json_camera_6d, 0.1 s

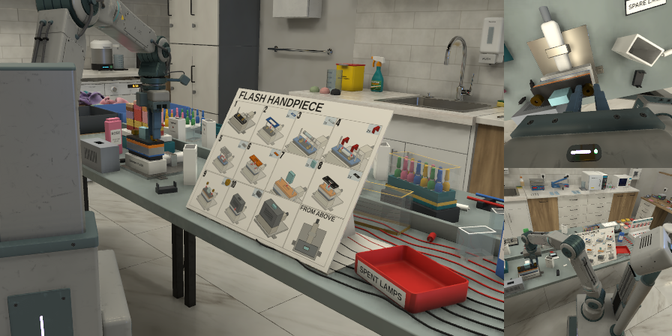R -265 -94 1381, -3 97 25, 52 23 -82, 21. Base. Camera 384, 2 -97 -25
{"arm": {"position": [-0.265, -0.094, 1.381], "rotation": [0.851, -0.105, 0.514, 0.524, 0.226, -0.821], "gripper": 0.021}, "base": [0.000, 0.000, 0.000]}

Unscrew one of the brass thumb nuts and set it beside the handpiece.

{"arm": {"position": [-0.266, -0.093, 1.380], "rotation": [0.445, -0.203, 0.872, 0.895, 0.137, -0.425], "gripper": 0.012}, "base": [0.000, 0.000, 0.000]}
